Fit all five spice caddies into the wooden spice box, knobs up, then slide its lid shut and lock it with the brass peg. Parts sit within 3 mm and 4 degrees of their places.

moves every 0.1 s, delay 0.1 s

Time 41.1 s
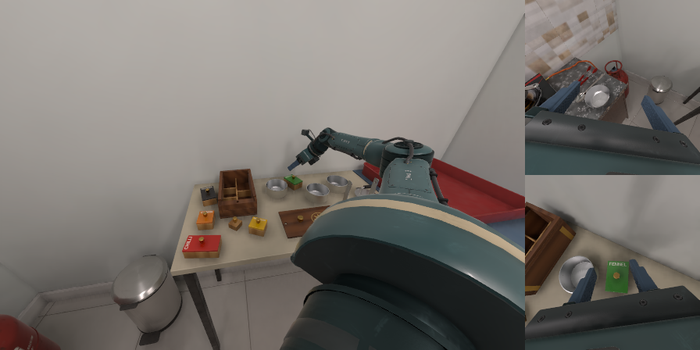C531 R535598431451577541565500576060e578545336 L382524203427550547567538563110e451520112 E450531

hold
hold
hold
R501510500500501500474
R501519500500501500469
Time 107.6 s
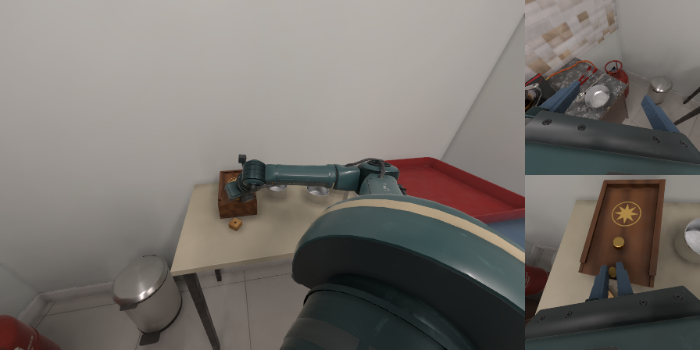C531 R475601380466576555585500552014e569558340 L382524203427550547567538563110e451520112 E450531

R500505500
R500503500
R500501500
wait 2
R500501500500500500510
R500501500500500500508
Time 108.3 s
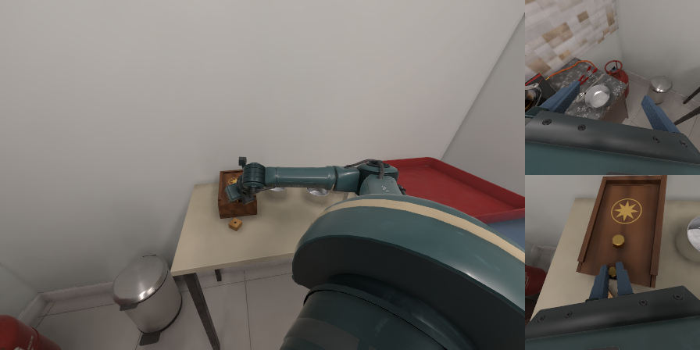C531 R475603380466576556585500552014e569559340 L382524203427550547567538563110e451520112 E450531

hold
hold
hold
hold
R500491500
R500481500500500500538
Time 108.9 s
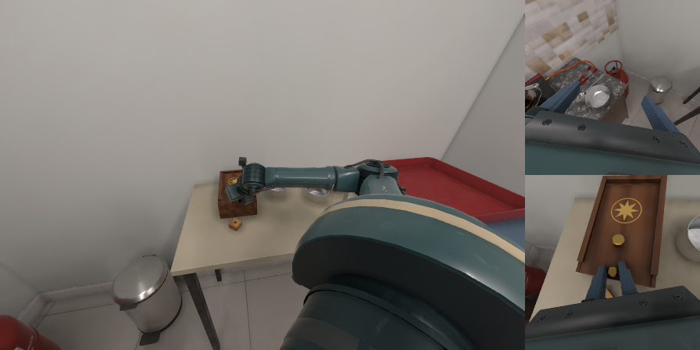C531 R475603380466576555585500552022e569559340 L382524203427550547567538563110e451520112 E450531

R500470500
R500464498
R502458490
R503459479
R505465467
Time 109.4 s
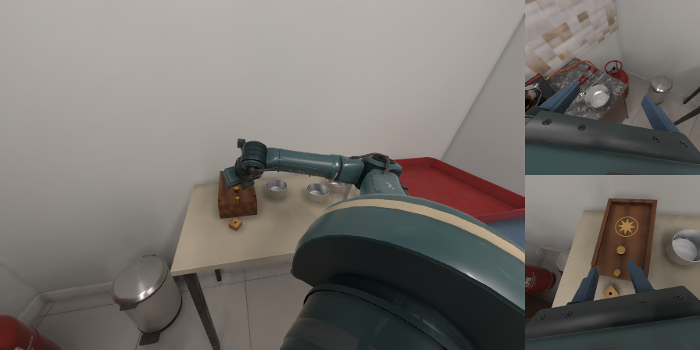C531 R476585377466576556585500552056e569555341 L382524203427550547567538563110e451520112 E450531

R507474458
R507480459
R506484465
R503490476
R501495486
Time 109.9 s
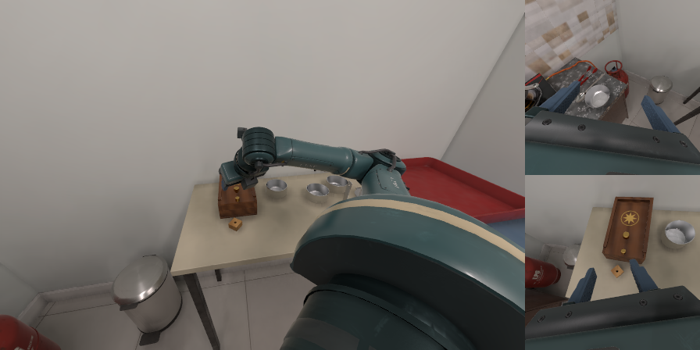C531 R479572358466575556585500552060e569552341 L382524203427550547567538563110e451520112 E450531

R500498494
hold
hold
hold
hold
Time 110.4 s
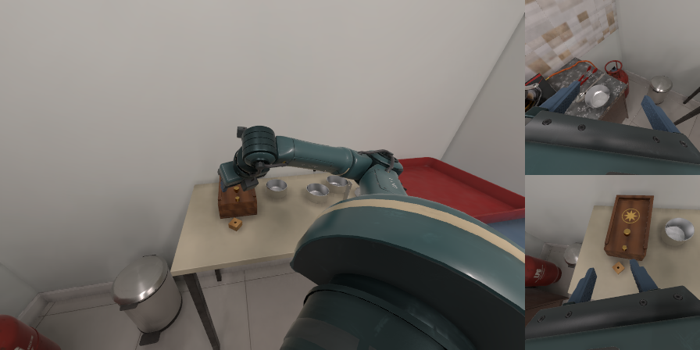C531 R479572356466576556585500552060e568552341 L382524203427550547567538563110e451520112 E450531

hold
hold
hold
hold
hold
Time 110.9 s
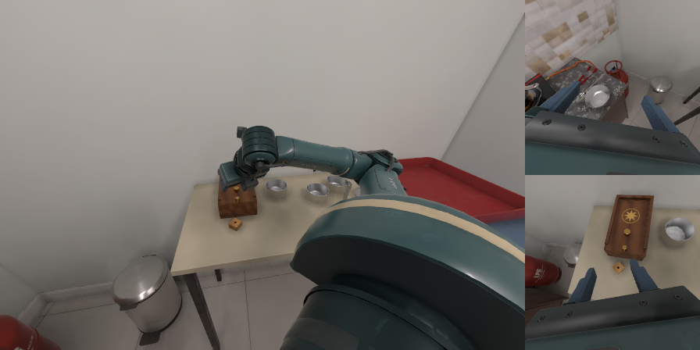C531 R479572356466576556585500552060e568552341 L382524203427550547567538563110e451520112 E450531

done
